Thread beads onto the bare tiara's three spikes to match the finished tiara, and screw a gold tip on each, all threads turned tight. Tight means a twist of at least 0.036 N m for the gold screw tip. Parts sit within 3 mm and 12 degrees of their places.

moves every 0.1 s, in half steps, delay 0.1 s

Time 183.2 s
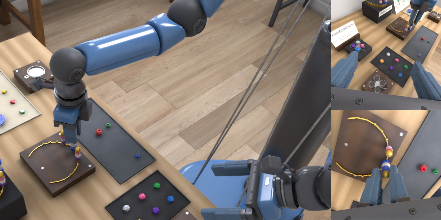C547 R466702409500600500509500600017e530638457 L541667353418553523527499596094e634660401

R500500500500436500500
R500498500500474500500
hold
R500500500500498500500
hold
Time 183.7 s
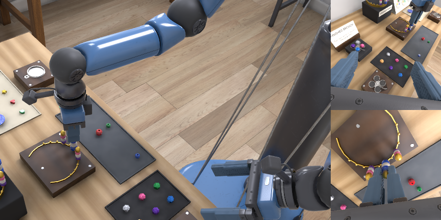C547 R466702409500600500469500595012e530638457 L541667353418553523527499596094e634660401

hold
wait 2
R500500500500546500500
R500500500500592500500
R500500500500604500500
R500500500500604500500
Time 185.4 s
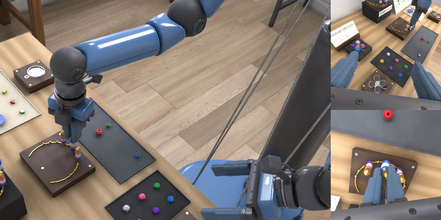C547 R466702409500600500588500453011e530638457 L541667353418553523527500596094e634660401

R500500500500608500500
R500500500500606500500
R500500500500606500500
R500500500500606500500
R500500500500606500500
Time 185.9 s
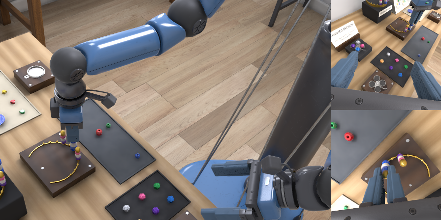C547 R467702409500600500506500400011e530638457 L541667353418553523527499596094e634660401

R500500500500608500500
R500500500500606500500
R500500500500606500500
R500500500500606500500
R500500500500606500500
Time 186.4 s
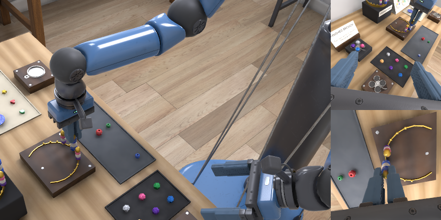C547 R466702409500600500418500443011e530638457 L541667353418553523527499596094e634660401

R500500500500608500500
R500500500500608500500
R500500500500606500500
R500500500500600500510
R500500500500566500506
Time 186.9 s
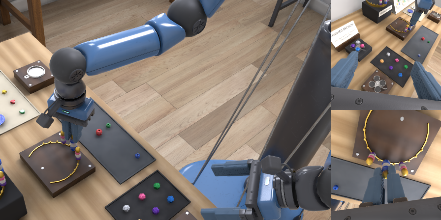C547 R466703409500600500408500540012e530638457 L541667353418553523527499596094e634660401

R500500500500526500500
hold
hold
hold
hold
R500484500
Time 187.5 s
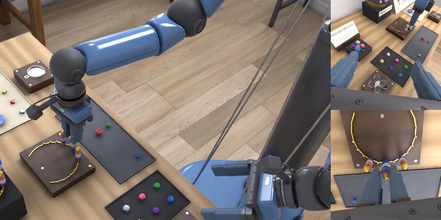C547 R466703409500600500424500565018e530638457 L541667353418553523527499596094e634660401

R502468501500500500540
R510458508499500504540
R520458515495500509540
R535470527489500515540
R547482535484500522527
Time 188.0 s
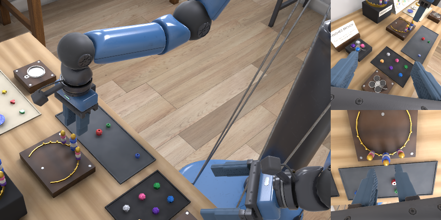C547 R469693411495600497424499565040e534642460 L541667353418553523527499596094e634660401

R552488539482500523500
R550490538482500523500
R543492534485500520500
R537494527488500517500
R527494520492500512500
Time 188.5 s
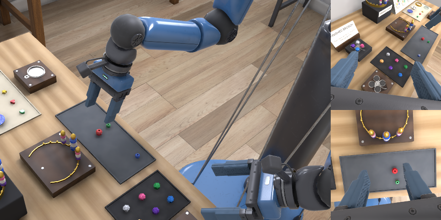C547 R482690421475595481425493566060e556656477 L541667353418553523527500596094e634660401

R519496513493500508500
R512498508496500505500
hold
R501500503
R500500500500500500500
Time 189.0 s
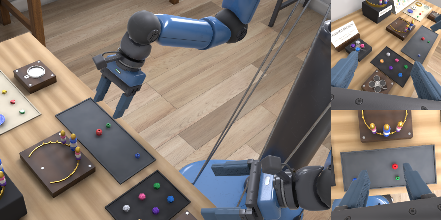C547 R486689424469592477426492566060e565659484 L541667353418553523527499596094e634660401

hold
hold
hold
hold
hold
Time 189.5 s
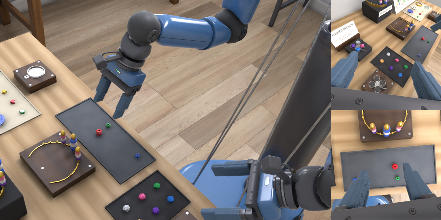C547 R486690424469592477426492566060e565659484 L541667353418553523527499596094e634660401

hold
hold
hold
hold
hold
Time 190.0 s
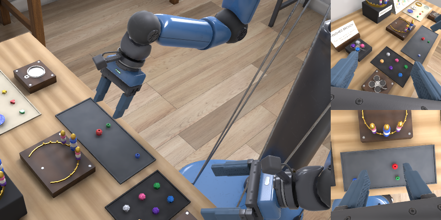C547 R486690424469592477426492566060e565659484 L541667353418553523527499596094e634660401

done
